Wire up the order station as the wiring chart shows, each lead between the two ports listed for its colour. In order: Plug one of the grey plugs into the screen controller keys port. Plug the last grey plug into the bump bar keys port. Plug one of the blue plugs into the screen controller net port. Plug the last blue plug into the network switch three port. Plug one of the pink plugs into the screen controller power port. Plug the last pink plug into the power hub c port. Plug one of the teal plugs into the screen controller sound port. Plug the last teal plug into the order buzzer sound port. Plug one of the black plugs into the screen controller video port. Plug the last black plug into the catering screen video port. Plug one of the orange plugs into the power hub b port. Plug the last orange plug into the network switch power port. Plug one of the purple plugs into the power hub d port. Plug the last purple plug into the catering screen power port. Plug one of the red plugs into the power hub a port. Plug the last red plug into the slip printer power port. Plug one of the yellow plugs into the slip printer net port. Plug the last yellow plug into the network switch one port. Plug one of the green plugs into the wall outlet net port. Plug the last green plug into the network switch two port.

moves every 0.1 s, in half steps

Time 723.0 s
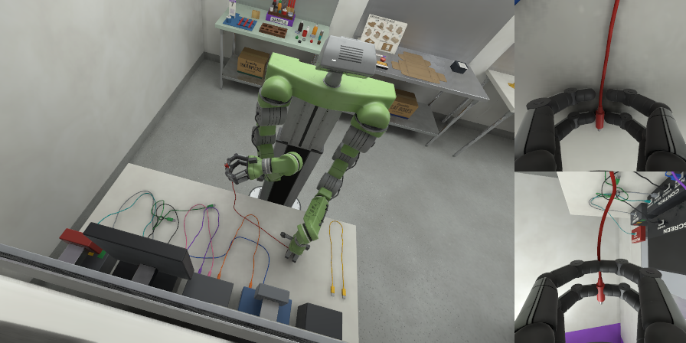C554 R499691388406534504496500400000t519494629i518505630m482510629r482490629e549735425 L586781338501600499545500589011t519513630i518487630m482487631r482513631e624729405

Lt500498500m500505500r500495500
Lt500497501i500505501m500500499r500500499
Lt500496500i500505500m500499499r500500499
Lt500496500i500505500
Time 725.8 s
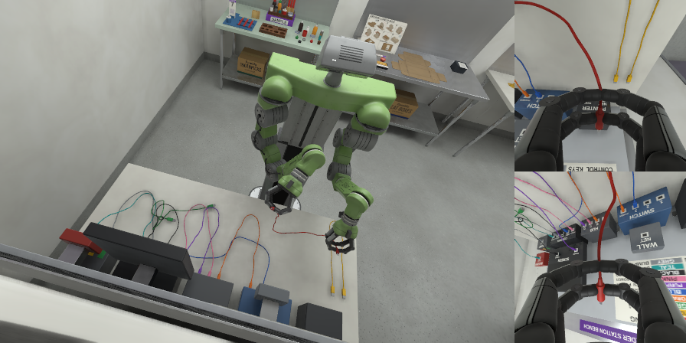C554 R547697348449558436578500438000t519494629i518505630m482510629r482490629e561729421 L619731327491587452598500482000t519505629i518496629m482489629r482510629e636722419

R562506449507462493500 L494380485461490506500
R556506450507464495500e504496484 L494384485461490506500t500479482e492506483
R549506459507468495500e496494496 L493388487461492506500e492506479
R536504470506476497500 L495408489467494504500e492500483
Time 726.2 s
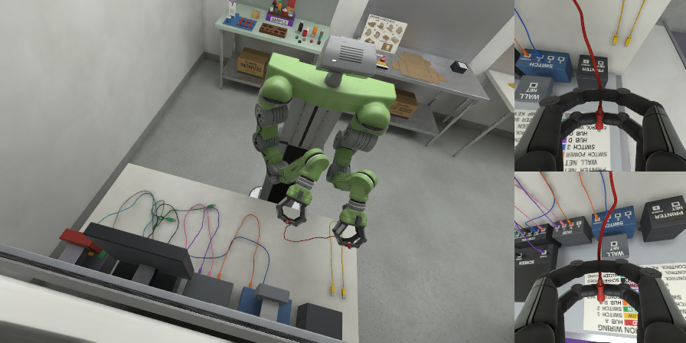C554 R559699338468563429591500458000t519494629i518505630m482510629r482490629e562727417 L617706323491570429599500488000t519505629i518496629m482489629r482510629e635722416

R522500482504484498500 L497434494477494504500t499479482
R511500491500490498500 L498462498488496503500
Re513516469
Re513514471 L500498502498500500500
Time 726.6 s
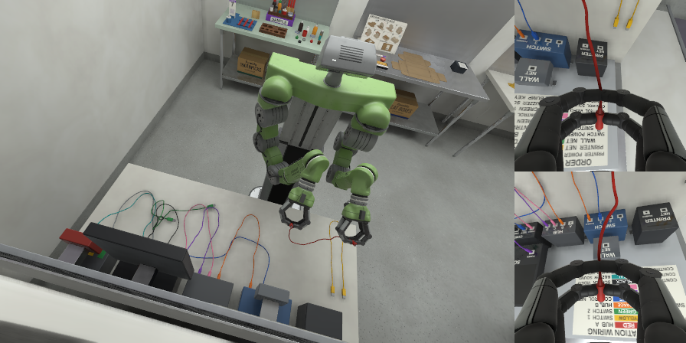C554 R562699336472564428593499464000t519494629i518505630m482510629r482490629e562726415 L617700322492564424600501490000t518505629i518496629m482489629r482510629e634721414

R500498502
hold
hold
Li500531470
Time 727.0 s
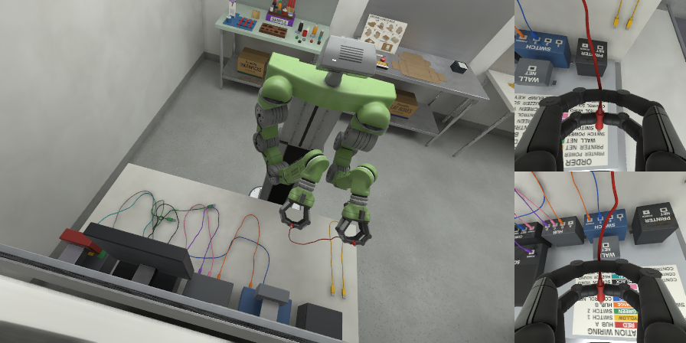C554 R562699336472564428593499464000t519494629i518505630m482510629r482490629e562726415 L617700322492564423600501490000t518505629i518496629m482489629r482510629e634722414

hold
hold
hold
R488514501506500499500 L496512500504500498500
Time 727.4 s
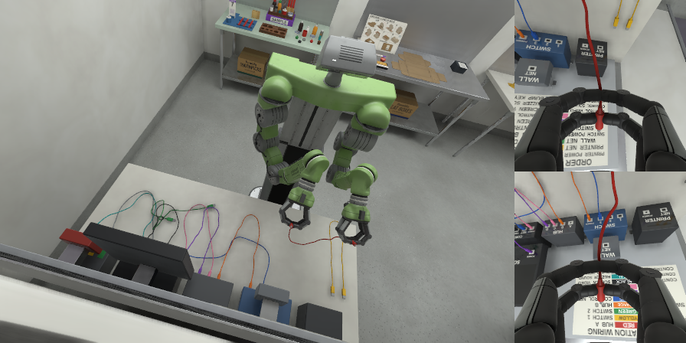C554 R561699336472564428593499464000t519494629i518505630m482510629r482490629e562726415 L617700322492564424600500490000t518505629i518496629m482489629r482510629e634722414

R476532497512500497500 L491530493510502497500
R455560491521498496500 L482560484520504498500
R437586485529496493500 L477584475530506497500
R425602484535496492500 L471602471537506496500
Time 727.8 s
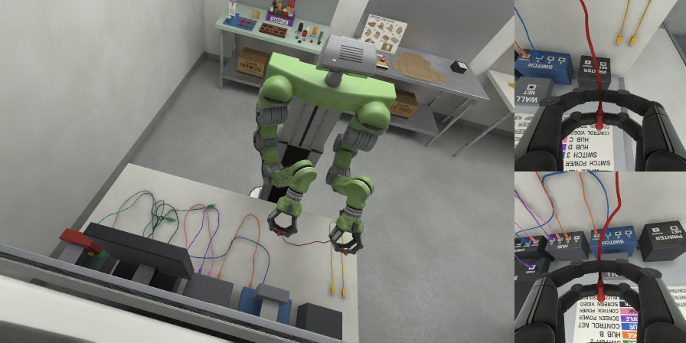C554 R551715333476577440594502465000t519494629i518505630m482510629r482490629e555728414 L613715318492577436599500487000t518505629i518496629m482489629r482510629e634721411

R421606483537496490500 L469612468539506494500
R421608483537498492500 L469614468539506494500
R421608483539498492500 L471614471539506494500
R423608483539496492500 L471614469537506492500
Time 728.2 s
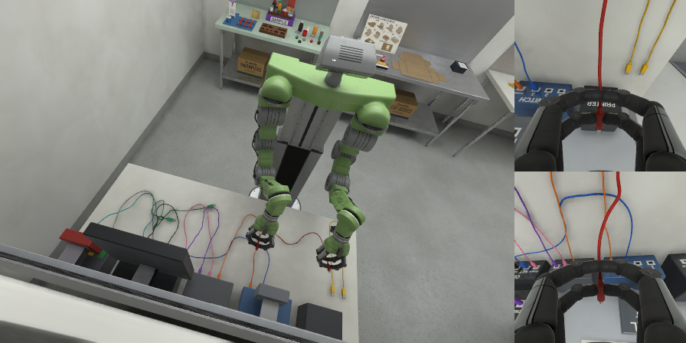C554 R535738330482592464595506468000t519494629i518505630m482510629r482490629e545731412 L607740312493592462599500483000t518505629i518496629m482489629r482510629e630721402

R424606481537496494500 L470614466537508492500
R422608481537496494500 L468614464539508492500
R424606479537498494500 L470608462537506492500
R437590469531498495500 L475582457529504495500
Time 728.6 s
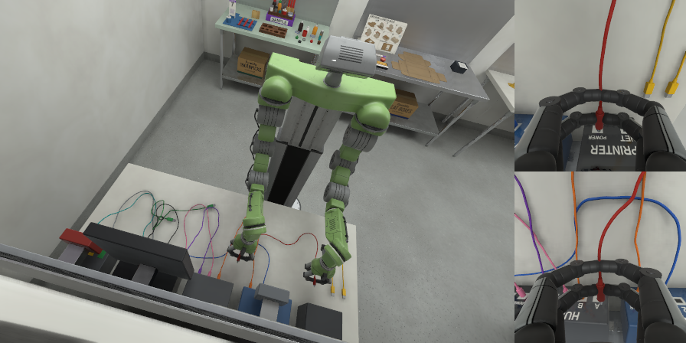C554 R519762326488599491596509473000t519494629i518505630m482510629r482490629e537730404 L601764304498599489598499478000t518505629i518496629m482489629r482510629e625718386

R454570459525498497500 L479556453519502496500
R471546451516498498500e481444437 L485536452510500497500e487486458
R483528452510500499500 L489524456506500499500e483466438
R492514463504500500500 L494512467504500500500e487460450
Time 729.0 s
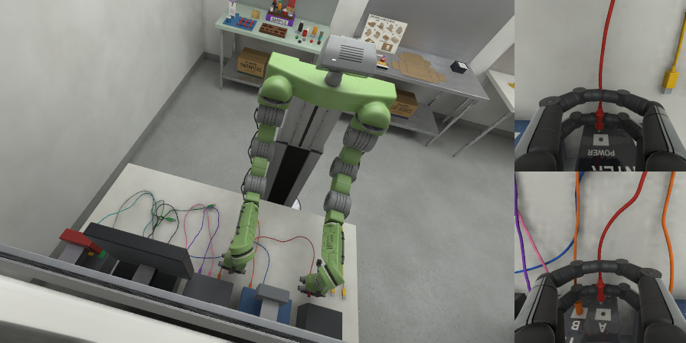C554 R513772316490599504596510475000t519494629i518505630m482510629r482490629e532720391 L597772295500600499598500478000t518505629i518496629m482489629r482510629e621712371

R497508475502500500500 L496506479502500500500
R499500488 L497500492500500500500
hold
hold
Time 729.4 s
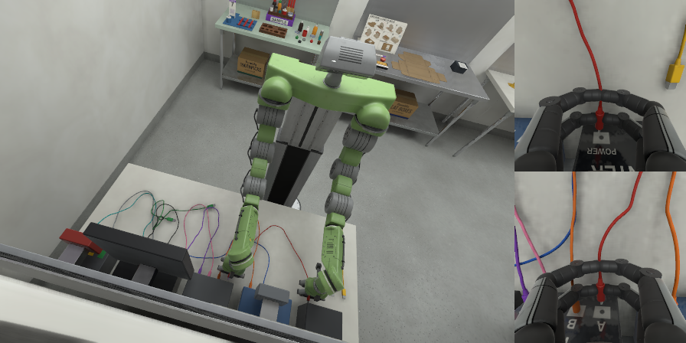C554 R512773314491599505596510475000t519494629i518505630m482510629r482490629e531717387 L597773293500600500598500478000t518505629i518496629m482489629r482510629e620709367

hold
hold
hold
hold
R502498502 L502498502
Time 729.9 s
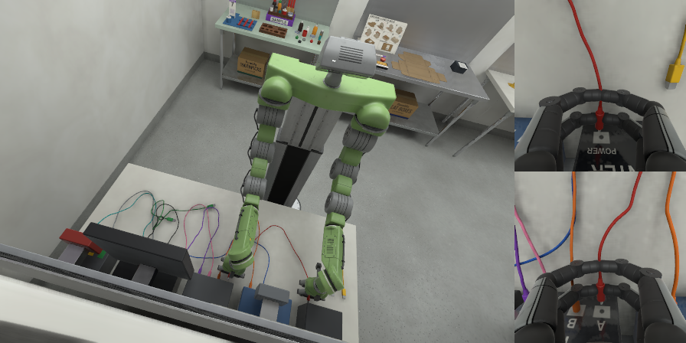C554 R512773314490599504596510475000t519494629i518505630m482510629r482490629e531717387 L597773292500600499598500478000t518505629i518496629m482489629r482510629e620709367

hold
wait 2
R500496500 L500498500
R498496496 L502500498
R497498492 L503500494
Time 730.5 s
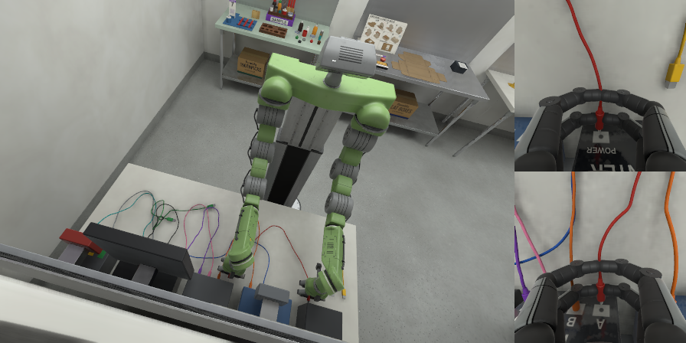C554 R512773313490599504596510475000t519494629i518505630m482510629r482490629e531717386 L597773292500600499598500478000t518505629i518496629m482489629r482510629e620709367

R497498490 L503498490498502502500
R499496490 L501498488
R499496492498498502500 L501498490
R497496492 L499496492
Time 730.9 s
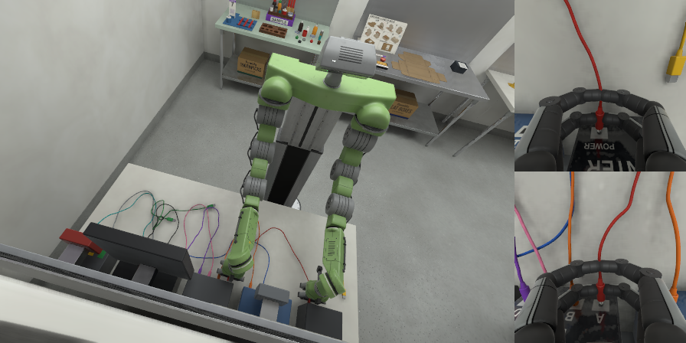C554 R512773310490599504596511475000t519494629i518505630m482510629r482490629e531714384 L597773289500600499597500477000t518505629i518496629m482489629r482510629e620707365

R497498494 L499498494
R497498490496500500500 L497498492
R498498486494500501500 L496498485
R496498483494500501500 L496498481
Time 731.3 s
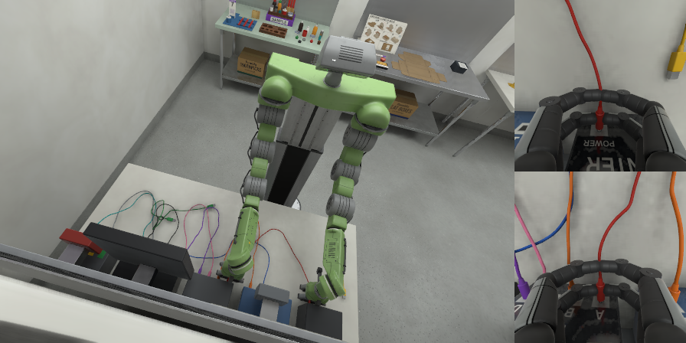C554 R511773309489599502596511475000t519494629i518505630m482510629r482490629e531713383 L597773288500600499597500477000t518505629i518496629m482489628r482510629e619706362

R494496479 L496496479498500500500
R492496477 L494496477
R494496477 L494498479
R494496479 L496496479
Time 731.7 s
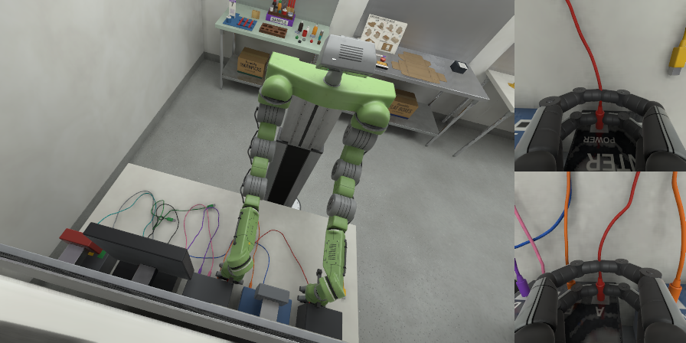C554 R511773307489599501596511474000t519494629i518505630m482510629r482490629e530711382 L597773286500600499597500478000t518505629i518496629m482489629r482510629e618703360

R494496477m500468472 L494496477
hold
R494496479 L496498479
R495496489 L497498490
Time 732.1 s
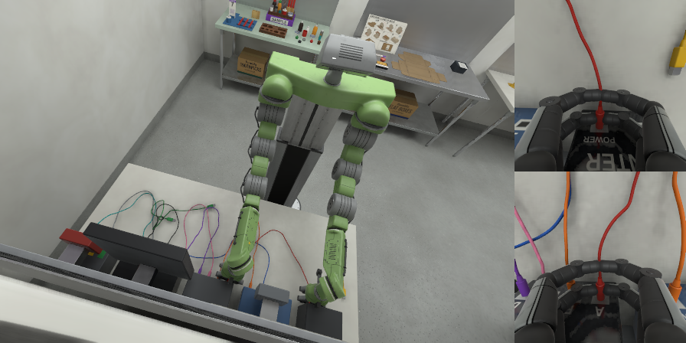C554 R511773307489599501596511474000t519494629i518505630m482510629r482490629e530710381 L597773286499600498598500478000t518505629i518496629m482489629r482510629e618703359

R498496498 L500498500
R500496500r500532472 L500496500
hold
L500496498
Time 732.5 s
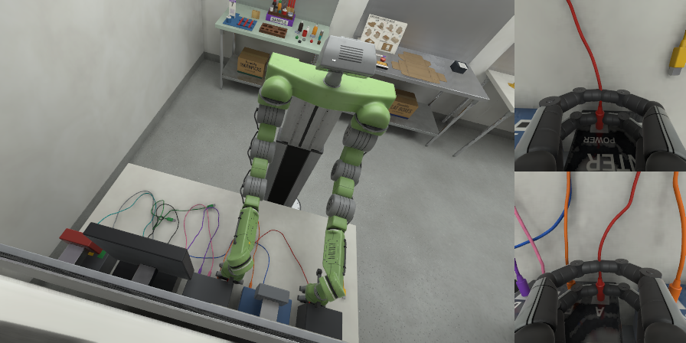C554 R511773307489599500596511475000t519494629i518505630m482510629r482490629e531713383 L597773287500600498597500478000t518505629i518496629m482489629r482510629e619705362

hold
Rt500521482i500468469m500468473r500532473 Li500531471r500469474
Rt500514488i500476479m500475482r500525482 Lt501486488i500523480m500524482r500476482
Rt500500497i500495494m500492495r500508495 Lt500500497i500504494m500508495r500492495
Rt500490502i500511500m500505501r500495501 Lt500510501i500489500m500495501r500505501
Rt499489501i500513500m500508501r500493501 L500498498t500512502i500485502m500493502r500507502
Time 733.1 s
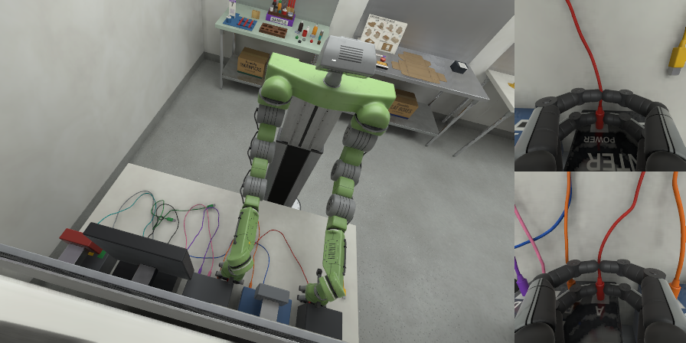C554 R511773307489599500596511475004t519489630i518509629m482512630r482487630e531713383 L597773287500600498597500478003t518511629i518492628m482487629r482513629e619705362

Rt499489502i500514501m500508501r500493501 Lt500512503i500484503m500493502r500508502
Rt499495501i500507501m500505501 Lt500505502
Rt500499500i500502500m500501500 Lt500501500i500498500m500499500r500502500
Rt500502500i500499500 Lt500498500i500502500r500499500
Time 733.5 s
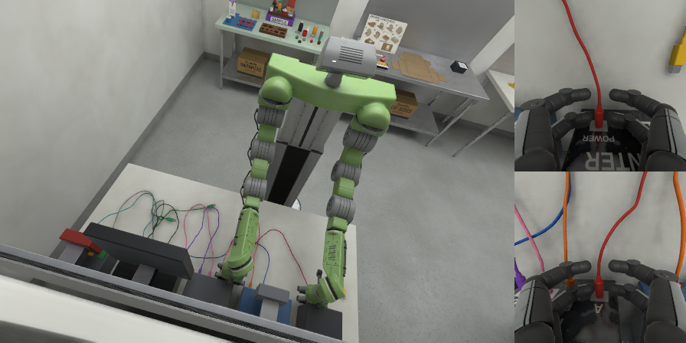C554 R511773306489599500596511475021t518482631i518518631m482518631r482483630e531713383 L597773286500600498597500477022t518518631i518480631m482482631r482519631e619705362

R499492508m500499500 L501490508m500501500
R501486510 L501484510t500499500
R502474514r500500501 L502474514
R507464525r500501500 L506466523
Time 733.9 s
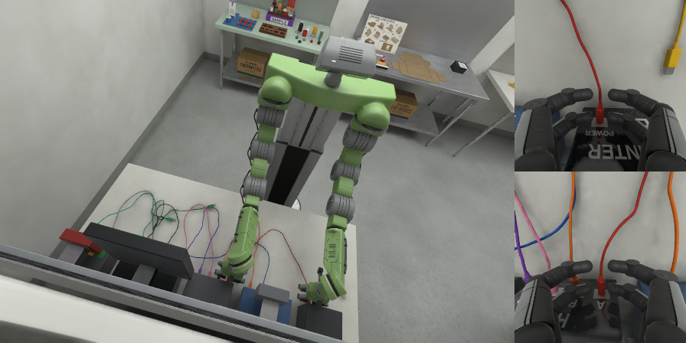C554 R511769308489599500596511475018t518483631i518518630m482517631r482481631e531714384 L597769288500600498597500477018t518517631i518483631m482483631r482517631e619705363

R516460552496498500500 L514462552498498502500
R525460583494496497500 L521462583494496503500
R531464604490496497500r500501500 L524464607492494503500
R534464612490496497500 L525464616492494503500
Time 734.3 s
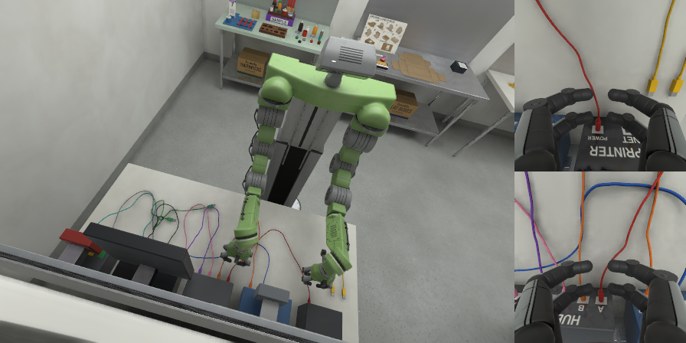C554 R516761325490599493597508477018t518483631i518518630m482517631r482482631e534725398 L601761305497600492598501480018t518517631i518483631m482483631r482517631e624714380

R536470615491494495500 L525468616492494501500
R536472613491494495500 L526472614492494501500
R532474606492496495500 L524474607494494501500
R530474596494496495500 L523476597494494501500
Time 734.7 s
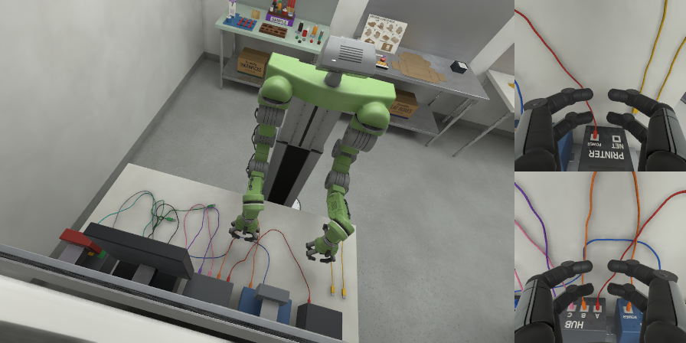C554 R523755348494599485598503480018t518483631i518518630m482517631r482483631e537731421 L606755328496599485599501485018t518517631i518483631m482483631r482517631e630720403

R522482571496496498500 L518482572496496502500
R513490546498498498500 L511490546e513494542
R506496521500498498500 L504496521
hold
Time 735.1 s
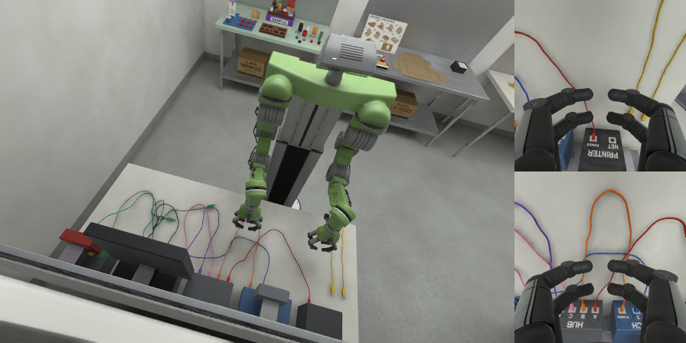C554 R526752356496598483598501482018t518483631i518518630m482517631r482483631e539731432 L608753336496598483599502486018t518517631i518483631m482483631r482517631e634720414

L500502502
hold
hold
hold
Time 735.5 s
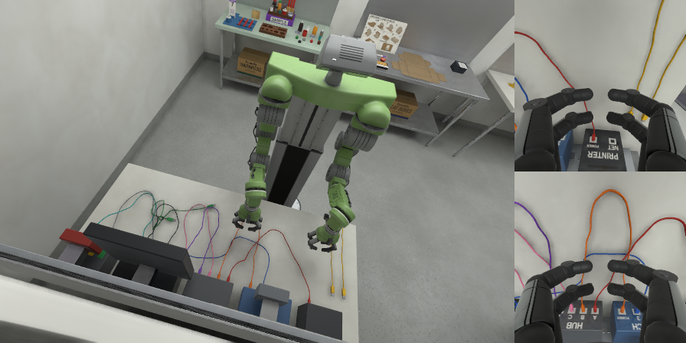C554 R526753356496598483598501482018t518483631i518518630m482517631r482483631e539731432 L608753336496599483599502486018t518517631i518483631m482483631r482517631e634720414

hold
R502500502 L500498504
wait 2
L502500502
hold
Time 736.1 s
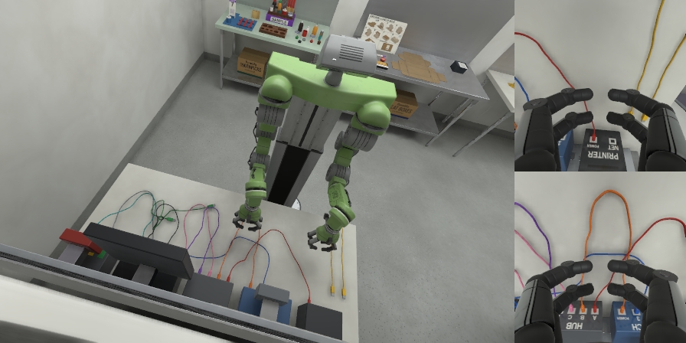C554 R526753356496598483598501482018t518483631i518518630m482517631r482483631e539731432 L608753336496599484599502486018t518517631i518483631m482483631r482517631e634720414

B500503500
B500512500
B500526500
B500539500
